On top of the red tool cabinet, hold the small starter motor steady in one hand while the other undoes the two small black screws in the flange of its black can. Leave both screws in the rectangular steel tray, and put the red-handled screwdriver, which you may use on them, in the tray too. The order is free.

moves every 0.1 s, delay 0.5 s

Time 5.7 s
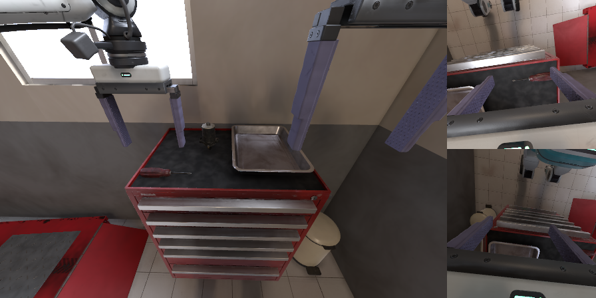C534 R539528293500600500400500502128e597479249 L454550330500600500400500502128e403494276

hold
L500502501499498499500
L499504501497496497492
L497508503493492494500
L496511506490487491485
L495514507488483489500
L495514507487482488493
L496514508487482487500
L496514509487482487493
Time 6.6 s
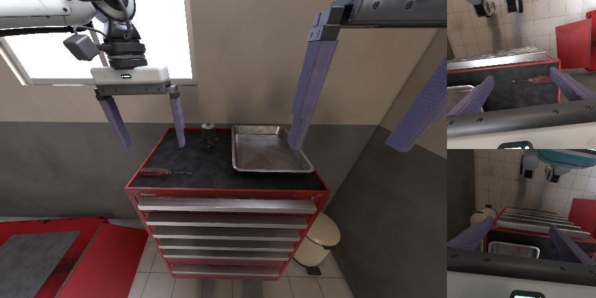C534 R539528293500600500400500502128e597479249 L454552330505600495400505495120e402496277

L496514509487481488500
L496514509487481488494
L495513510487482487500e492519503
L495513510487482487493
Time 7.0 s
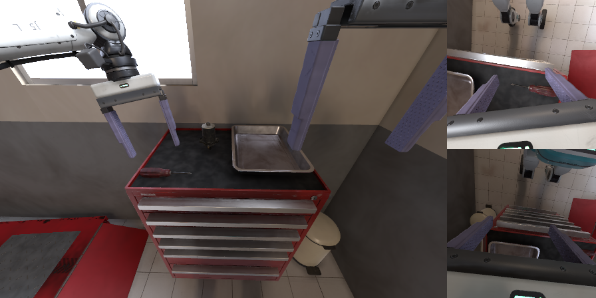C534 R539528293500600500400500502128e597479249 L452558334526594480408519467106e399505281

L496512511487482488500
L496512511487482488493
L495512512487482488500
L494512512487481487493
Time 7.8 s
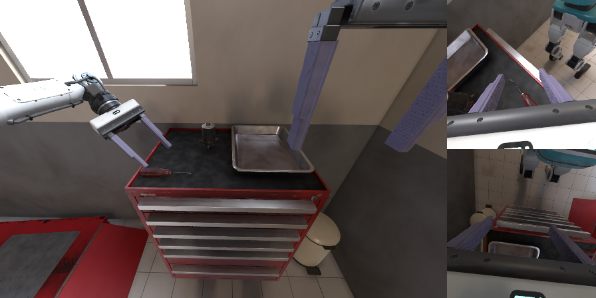C534 R539528293500600500400500502128e597479249 L448569343572565475451522416079e392525285

L494509510490486490500
L496506507493490494500
L499503504497495497500
L500501502499498499497
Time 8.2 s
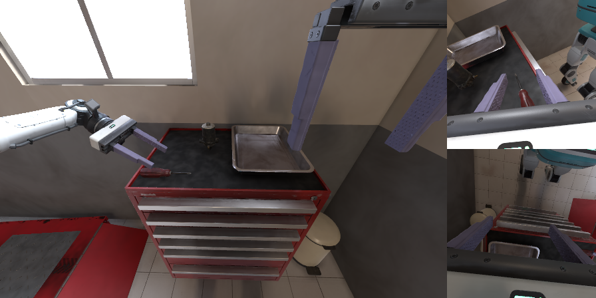C534 R539528293500600500400500502128e597479249 L445575348588545487480510403066e387535283

L500501501500500500497
L500500500500500500500
hold
hold
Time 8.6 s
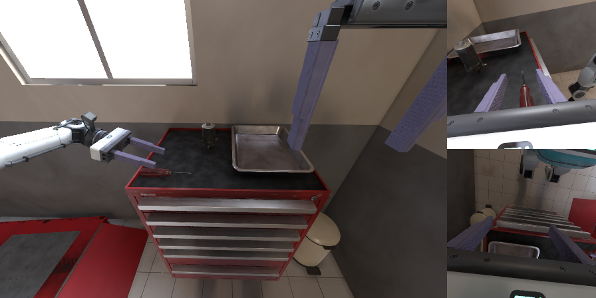C534 R539528293500600500400500502128e597479249 L443577352594534497496500400066e384540280

hold
hold
R498501501500500501500
R494502503500500502500
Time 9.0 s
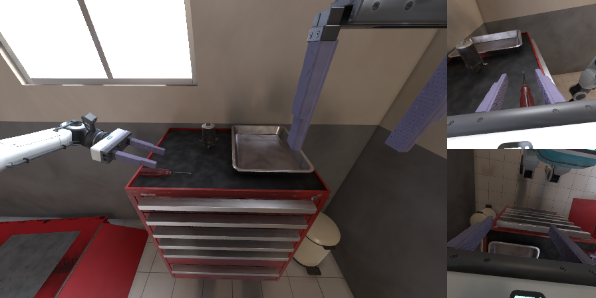C534 R539528293500600500400500502128e597479249 L443577352594534497497500400063e384540280

R488503506500500504500
R481504509500499507500
R474506511500499509500
R468507513500499511500e495503511
R463507516500500514500e495504512
R457506518500501516500e495507516
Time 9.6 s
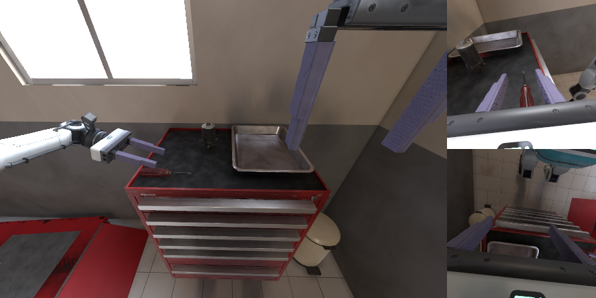C534 R538528294498600500400498502128e597480251 L443577352594534497497500400063e384540280

R452506520500501518500e494509520
R448504522500502520500e494511521
R444501524499503522500e494513523
R442498526499504524500e493515524
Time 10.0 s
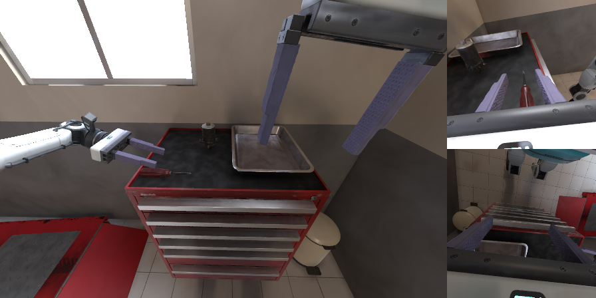C534 R525531300483599500401483501128e595481256 L443577352594534497497500400063e384540280

R441495529498506525500e492517525
R442492532497509526500e492520526
R444490536497511527500e492523526
R448488541496513528500e491526526
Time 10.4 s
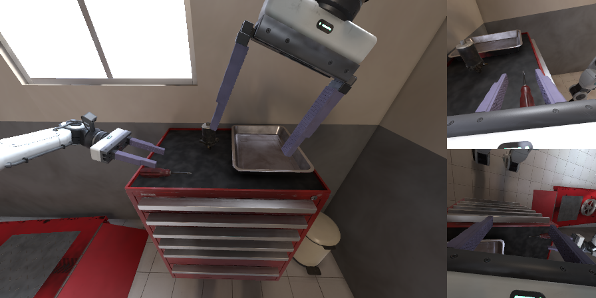C534 R504533309457590499410457503128e591486266 L443577352594534497497500400063e384540280

R453487545495515528500e490529525
R460488548494517528500e490531524
R467491549493518527500
R473495548492519525500
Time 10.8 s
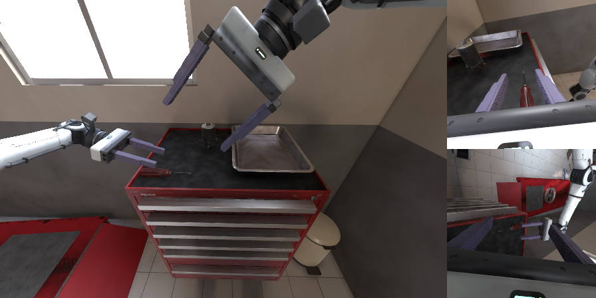C534 R478531322427568502433427514128e587494277 L443578352594534497497500400063e384540280

R477500544491520524500
R482503540490520524500
R488506536490520523500
R495508534489520522500
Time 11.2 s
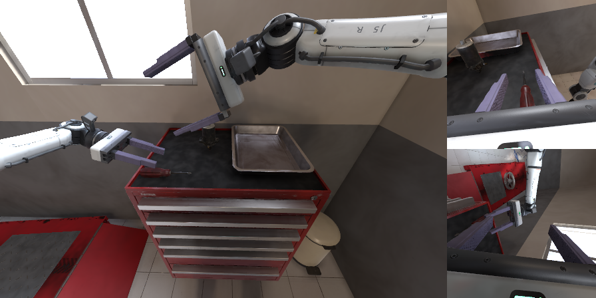C534 R458526341408535517472410533128e581507288 L443577352594534497497500400063e384540280

R501511531488520522500e484538510
R507515528488520522500e485537507
R512519525488520521500e484536505
R517522523488520520500e483534503
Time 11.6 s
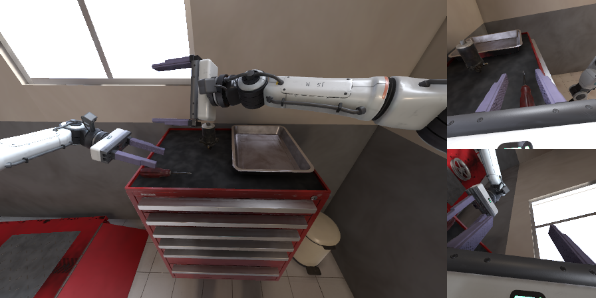C534 R449526360409506541516414548128e575523295 L443577352594534497497500400063e384540280

R521526519488520519500 Le501498501
R524529515489519517500
R526530511489519516500
R527532507489519515500
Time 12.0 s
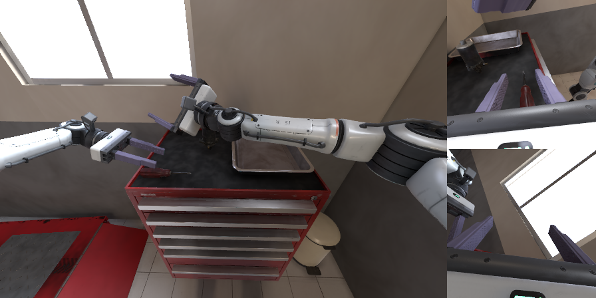C534 R450532373427489567557435551128e568539299 L443577352594534497497500400063e384540280

R526532503490517513500
R526531500491516511500
R524529497491515510500
R521527496492514509500
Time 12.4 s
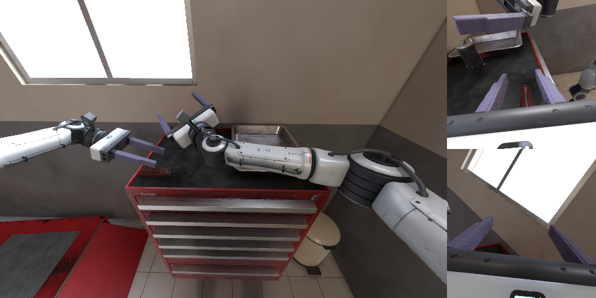C534 R459544381453486587584463539128e561553298 L443577352594534497497500400063e384539280

R519525495494512507500
R516522494495510505500
R513517494495508504500
R509512495496506503500
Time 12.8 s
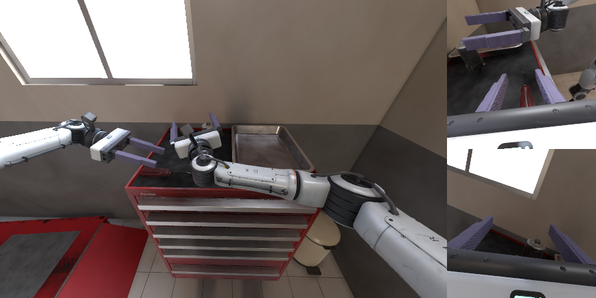C534 R471558382479494598597486520128e557563296 L443577352594534497497500400063e384539280

R506508497498504502500
R503504499499502501500
hold
hold
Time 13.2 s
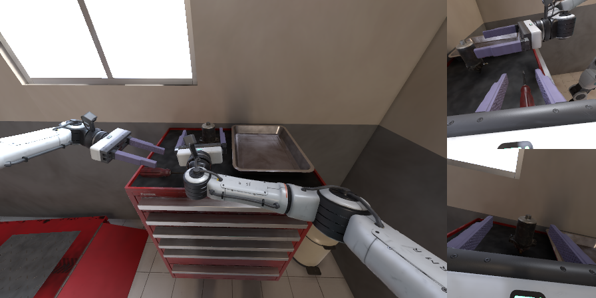C534 R479568380496502600600497504128e554569294 L443577352594534497497500400063e384539280

R500501503500500500496 L500503499500500498500
R501502508500500500475 L501507499500500496497
R501503515 L501512500500500493500
R500503520500500500463 L502516500500499490500
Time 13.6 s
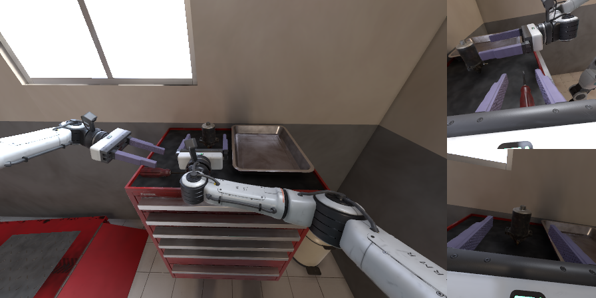C534 R481571378501505600600500499128e553570293 L443577352594534497497500400063e384539280

R500504523 L503519499500499489497
R500503524500500500497 L503519499500499489496
R501503524 L502518499499500490500
R500502523 L501516499499500493500
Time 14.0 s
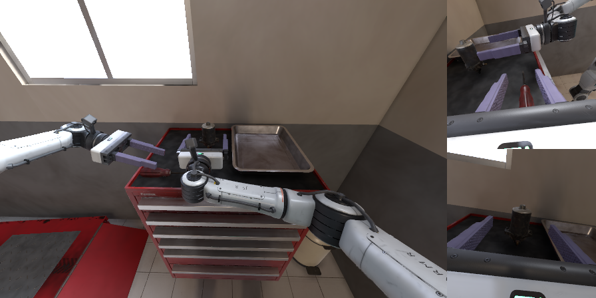C534 R481572381502505600600500498109e552570293 L444579352595530497497500400063e385543281

R500502521 L501513499500500495500
R500501518 L501510500
R501500513 L501508500500500499500
R501500508 L500505500500500499500
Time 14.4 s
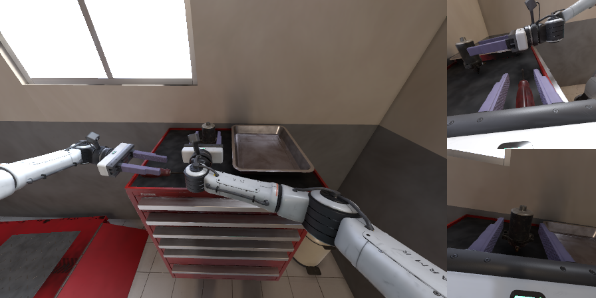C534 R482573391502505600600500498080e548568294 L445587351599514498498500400056e389554283

R500500504
hold
hold
R500501500500501500460 L500500501500500500460
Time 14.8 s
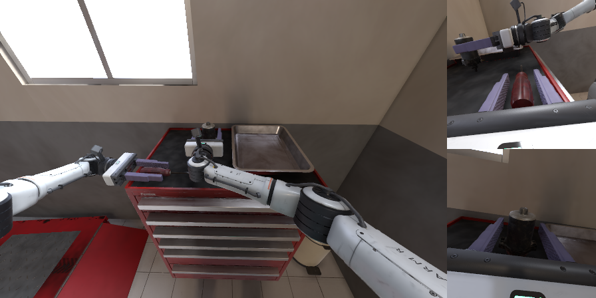C534 R482574400502505600600500498080e544566294 L445593351600508498498500400056e393559285

R500501500500501500460 L500500500500500500460
R499500499500500500460 L500500500500500500460
R500500499
R500500500500500500460 L500500500500500500460
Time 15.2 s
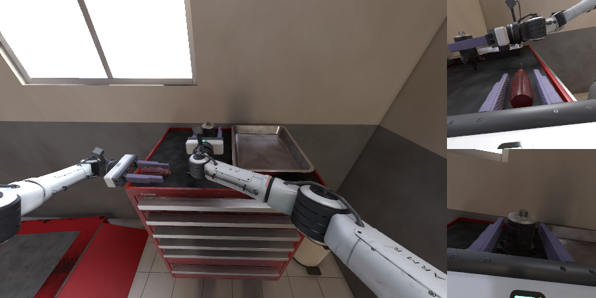C534 R482574402502505600600500498080e544565294 L445594351600507498498500400056e394560285

R501501501500500500490 L500500500500500500490
R501501500500500500490 L500500500500500500490
R501501500500500500490 L500500500500500500490
hold
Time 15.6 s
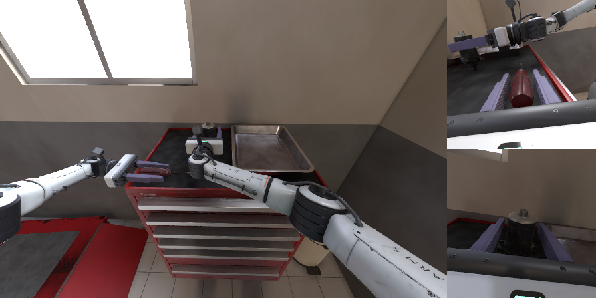C534 R482574401502505600600500498056e543565294 L445594351600507498498500400036e394560285

hold
hold
hold
hold
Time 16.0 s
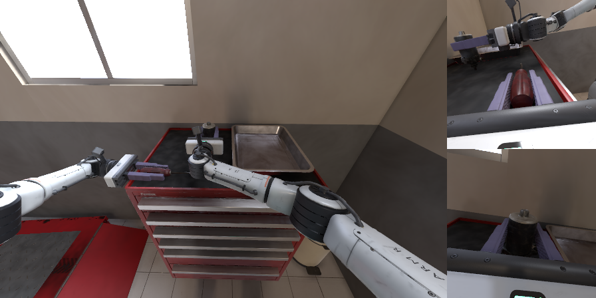C534 R482574401502505600600500498054e543566294 L445594351600507498498500400037e394560285

hold
L499497500500500502500
L499493501500500505500
L498486500500500510500
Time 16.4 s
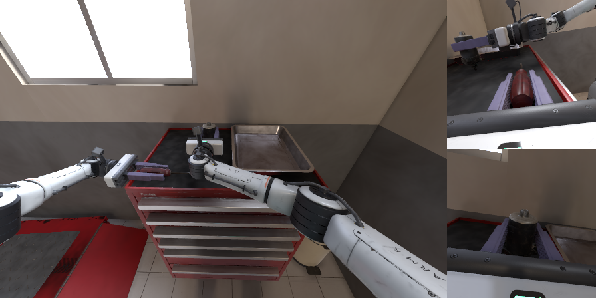C534 R482574402502505600600500498054e543566294 L445594351600507498498500400037e394560285

R500499500 L496481499500500514500
L493479499501500518500e481458489
Re500499500 L491479499501500520500e486457490
L490478499500500522500
L489479499500500524500
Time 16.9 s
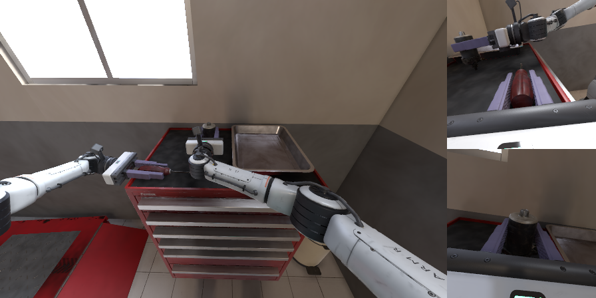C534 R482574402502505600600500498054e543566293 L445591351599515498498500400037e389554283

L488479498501500524500
R500497500 L488478498501500524500
R500495500 L489477498500500524500
R500493500 L491476498500501524500
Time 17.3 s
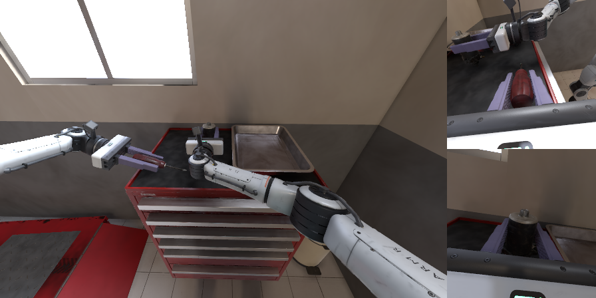C534 R482574402502505600600500498054e543566294 L441581351590544498498500400037e383536279

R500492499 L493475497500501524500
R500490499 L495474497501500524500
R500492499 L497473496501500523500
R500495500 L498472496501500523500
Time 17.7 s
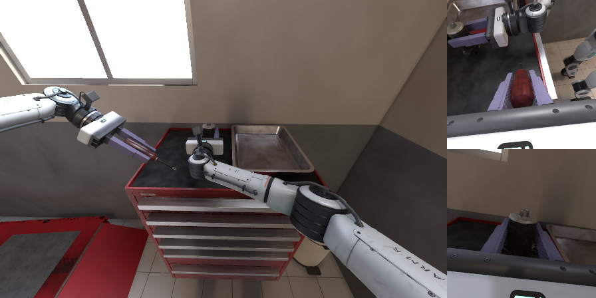C534 R482574402502505600600500498054e543565294 L436572350568574499499500400037e384520276

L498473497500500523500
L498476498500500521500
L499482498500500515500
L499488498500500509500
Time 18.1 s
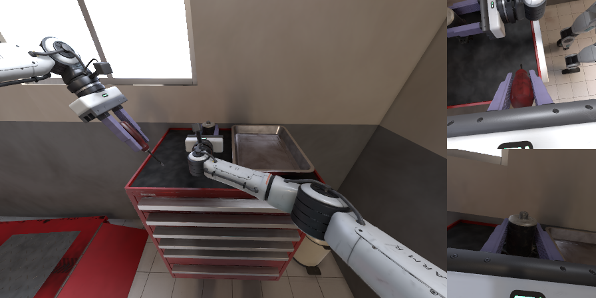C534 R482570402502505600600500498055e544564294 L433561349537593500498500400037e392506276

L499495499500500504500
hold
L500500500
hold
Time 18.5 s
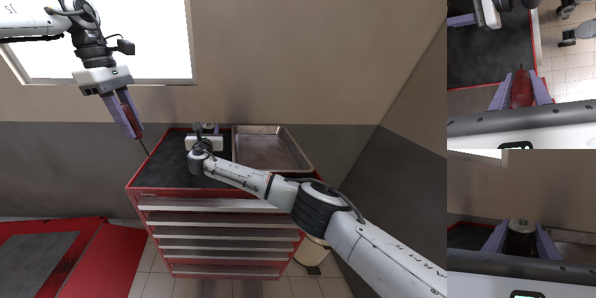C534 R482570402502505600600500498055e543564294 L432550348507600500498500400037e404496278

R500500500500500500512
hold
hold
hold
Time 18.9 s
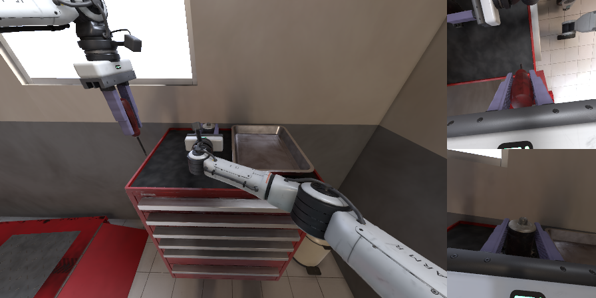C534 R482570402502505600600500498054e544564294 L432549348503600500498500400037e406495278

hold
R500502500
R500505500
R500510499
R500512499
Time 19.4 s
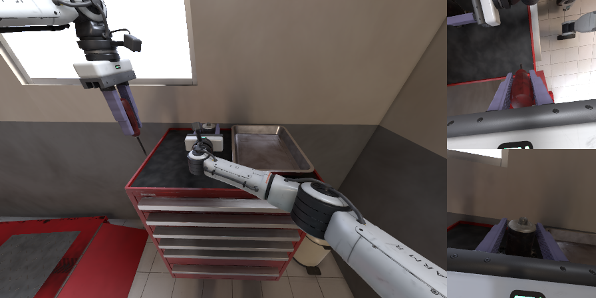C534 R482570402502505600600500498066e544564294 L432549348504600500498500400037e405495278

R500510500
R500507500
hold
R500501500
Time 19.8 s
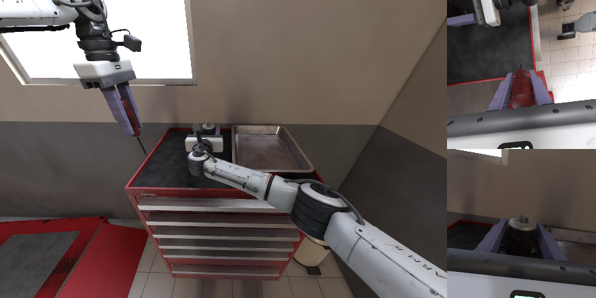C534 R482573402502505600600500498066e543565294 L432549348504600500498500400037e405495278

R500500500500500500460
R500500500500500500460
R500500500500500500460
hold
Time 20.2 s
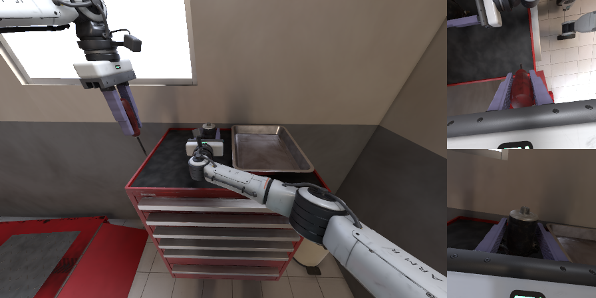C534 R482576402502505600600500498066e543566293 L432549348504600500498500400037e405495278

R500500500500500500490
R500500500500500500490
R500500500500500500490
hold
hold
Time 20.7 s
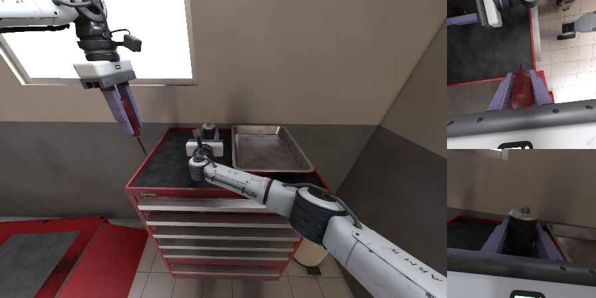C534 R482576402502505600600500498054e543566293 L432549348504600500498500400037e405495278

hold
R500499500
R500498500
R500496500
R500493500
R500490500
R500492500
R500494499
R500496499
R500496499
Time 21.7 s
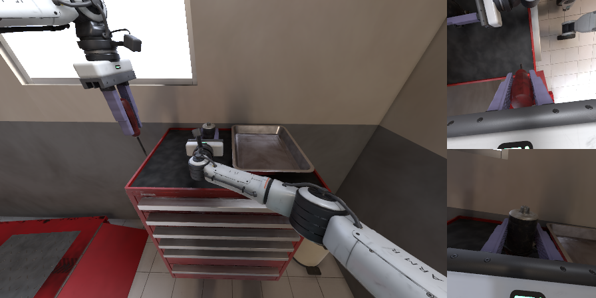C534 R482575402502505600600500498054e543566293 L432549348504600500498500400037e405495277

hold
hold
hold
hold
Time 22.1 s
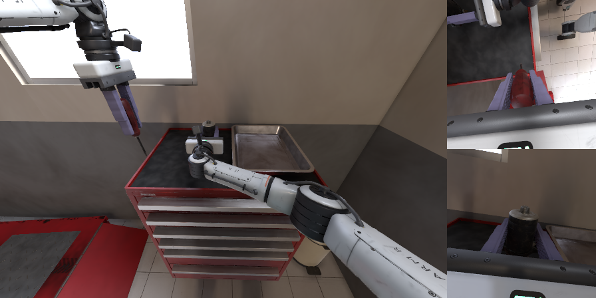C534 R482573401502505600600500498054e543565293 L432549348504600500498500400037e405495277

hold
R500498499
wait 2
R498498495 L500500499499495500500
R495498489500499500500 L500500499499488500500
R491498480 L500500499498478500500e500504504
R488498472500498500500 L500499499497470500500
R484498467 L500500499496465500500
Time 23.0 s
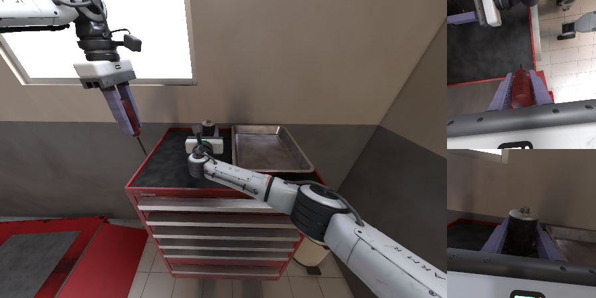C534 R482573401502505600600500498054e543565294 L432549348504600500498500400037e405495277

R484498466501498500500 L501500499496463500500
R484498466501498501500 L501500499496462501500e503503504
R484498466501498501500 L500500499496462501500
R483498466500498500500 L500500499496462500500
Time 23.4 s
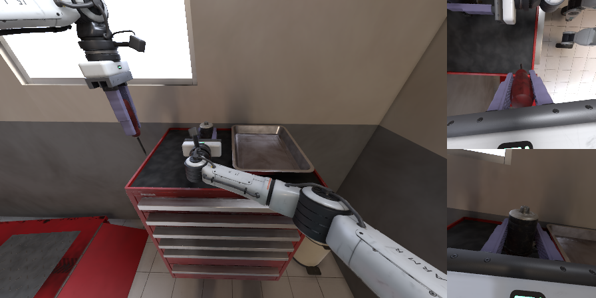C534 R478573393500506600600500500054e546567293 L432549348504600498529497404037e406496279

R483498465500498500500 L501500499496462500500
R484498465501497500500 L501500499496462500500e498504502
R484499466501497500500 L501500499496462500500
R484499467 L500500500496461500500
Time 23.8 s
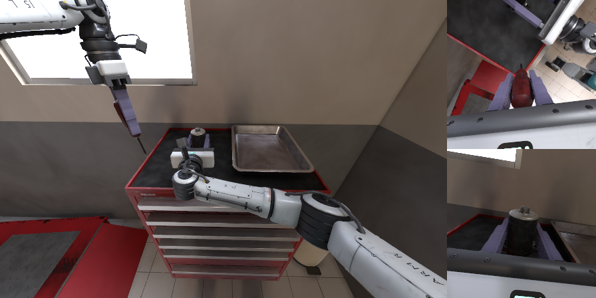C534 R471573378497505600600500503054e546571292 L432550347506600494577492436037e408497280

R484498469500498500500 L501499500496461500500
R489501478 L502499500496462500500e495503500
R495504489 L501500500495462500500
R498505496 L500501500495462500500
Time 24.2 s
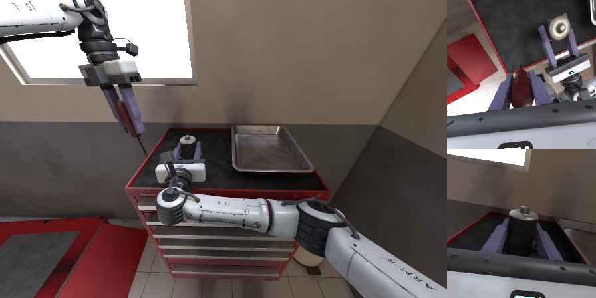C534 R465573364494505600600500506054e544574290 L433550347510599492599489489037e407498281

R499504499 L500500500496462500500e492501496
L501499500496463500500
R500500499 L501500500496466500500
R500501500 L501500500497475500500e494502498
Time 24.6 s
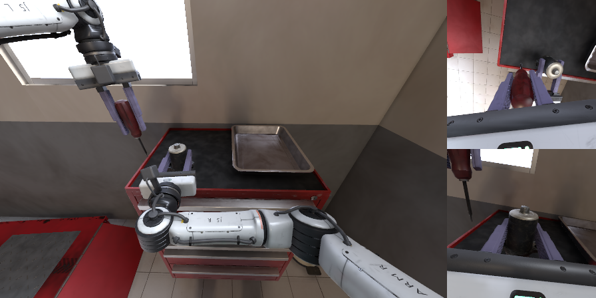C534 R460574354492505600600500508054e541576288 L433550348515599493588490547037e406498281

L500500500498484500500
L499500500499492500500
hold
hold
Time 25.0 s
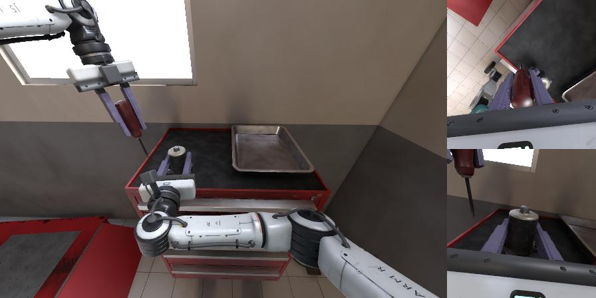C534 R460576354492505600600500508054e540576288 L433551348518598496550495587037e403498279

hold
hold
R500500499500500500540
R500500499500500500540
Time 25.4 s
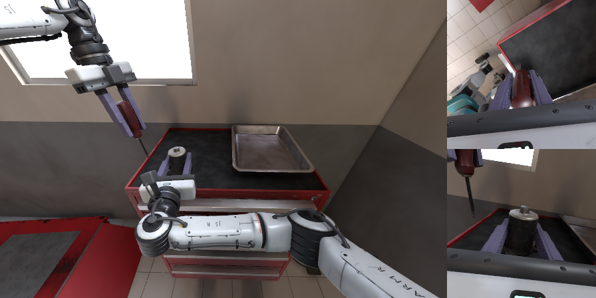C534 R460576354492505600600500508054e540577288 L433551348519598497536496593037e402499279

R500499500500500500540
R500500500500500500533
hold
hold
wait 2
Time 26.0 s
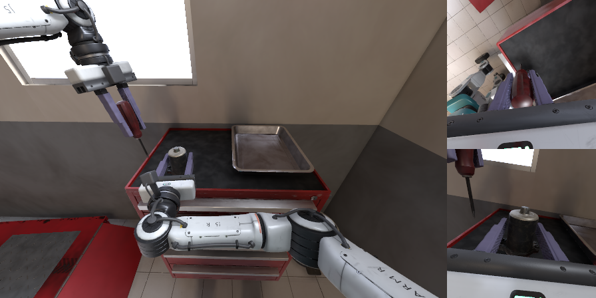C534 R460576354492505600600500508088e540577288 L433551348519598497536496593037e402499279

R500502500
R500504500
R500508500
R501512500
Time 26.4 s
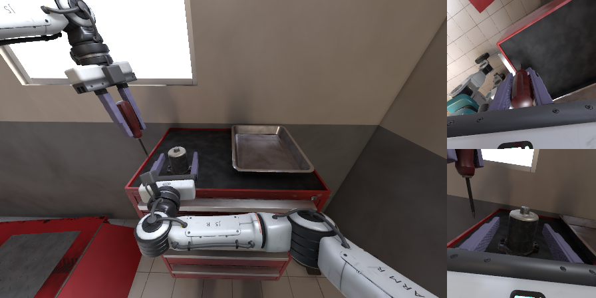C534 R460576354492505600600500508099e540577288 L433551348519598497536496593037e402499279

R501516500
R500519500
R500519500
R500517500
R500514500
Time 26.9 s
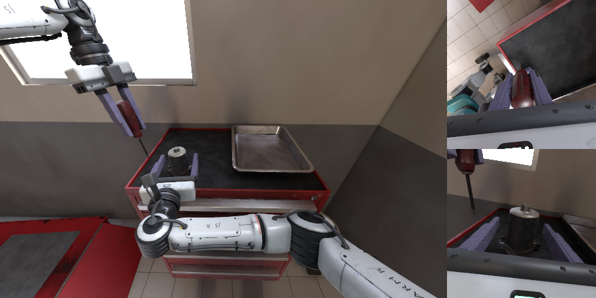C534 R460579354492505600600500508099e540578287 L433551348519598497536496593037e402499279

R500510500
R500505500
hold
hold
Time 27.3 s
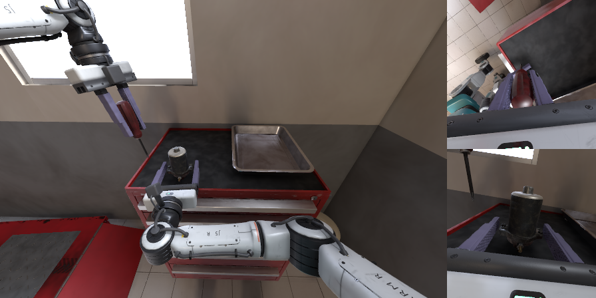C534 R460586354492505600600500508099e540581285 L433551348519598497536496593037e402499279

R500500500500500500497
R500500500500500500496
hold
hold
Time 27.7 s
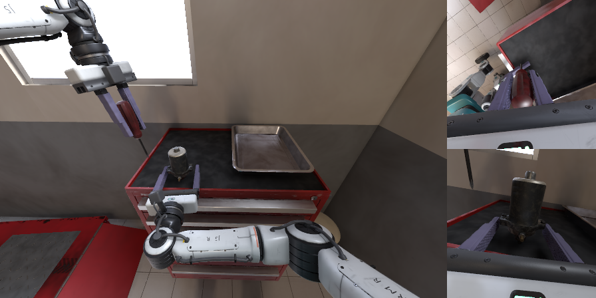C534 R460590354492505600600500508099e540582285 L433551348519598497536496593037e402499279

R500499500500500500497
hold
R500500500500500500497
hold
R500500500500500500497
hold
